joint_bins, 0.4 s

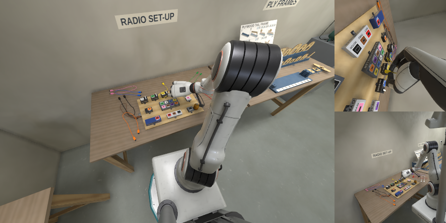R joints 29 15 125 -84 -65 12, 598 -71 88, 68 0 -74, 8 99 7, 0, tips 23 57 154, 26 79 156, 9 64 89, -15 61 80, -31 59 72. Torso joints 508. Base. Camera 12 138 715, 57 -14 -81, -25 -97 0

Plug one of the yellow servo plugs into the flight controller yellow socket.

128 125 114 98 123 170 0 128 128 128 128 128 128 128 128 128 128 128 128 128 128 128 128 128 128 128
